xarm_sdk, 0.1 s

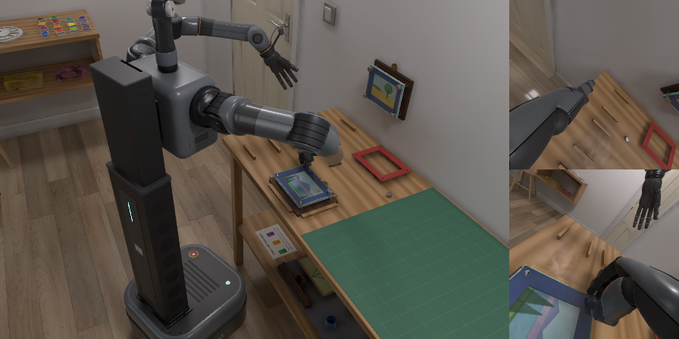R 411 -283 857, 2 6 -100, 50 86 6, 10, tips 16 34 123, 25 61 125, 6 59 124, -14 43 56. L 626 -20 1029, -9 -86 -50, -65 -33 68, 27, tips 58 -103 74, 33 -140 101, 6 -153 101, -22 -144 97. Base. Camera -679 -1082 1867, 56 55 -61, 70 -71 0
right.set_servo_cartesian([411.1, -282.7, 857.2, 176.7, -0.7, 149.8])
right.set_gripper_position(86)
right.move_thumb(16.0, 33.5, 123.1)
right.move_index(24.7, 60.6, 124.5)
right.move_middle(5.6, 58.7, 124.2)
right.move_ring(-13.6, 42.9, 56.4)
left.set_servo_cartesian([626.0, -20.0, 1028.6, 126.0, -32.4, -26.9])
left.set_gripper_position(236)
left.move_thumb(58.1, -103.1, 74.2)
left.move_index(32.9, -139.5, 100.6)
left.move_middle(5.6, -153.0, 101.3)
left.move_ring(-21.9, -144.1, 97.1)
base.move(0.0, 0.0, 0.0)

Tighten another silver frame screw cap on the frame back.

right.set_servo_cartesian([411.5, -283.0, 857.1, 176.7, -0.6, 148.1])
right.set_gripper_position(0)
right.move_thumb(20.8, 64.6, 109.1)
right.move_index(23.7, 43.7, 117.6)
right.move_middle(5.6, 44.2, 117.0)
right.move_ring(-13.5, 43.1, 56.1)
left.set_servo_cartesian([626.3, -20.1, 1028.5, 126.0, -32.4, -26.9])
left.set_gripper_position(232)
left.move_thumb(58.0, -103.1, 74.2)
left.move_index(33.8, -142.3, 96.9)
left.move_middle(5.6, -152.2, 102.1)
left.move_ring(-21.7, -144.2, 97.0)
